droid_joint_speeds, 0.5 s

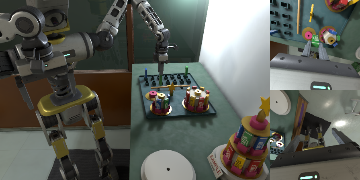R joints 126 32 -96 99 -58 98 -113, 389 -108 1220, 0 0 -100, 0 -100 0, 110. L joints 25 137 -62 125 -63 48 49, 185 498 1023, 0 1 -100, 86 -51 -1, 26. Torso joints 471. Base. Camera 887 -159 1525, -69 47 -55, 57 82 -2

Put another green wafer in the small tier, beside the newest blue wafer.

[0.00, 0.00, 0.00, 0.00, 0.00, 0.00, 0.00, 0.00, -0.41, -0.08, 0.70, 0.31, -0.14, -0.06, 0.81, 0.79, 0.000, 0.000, 0.000, 0.000]
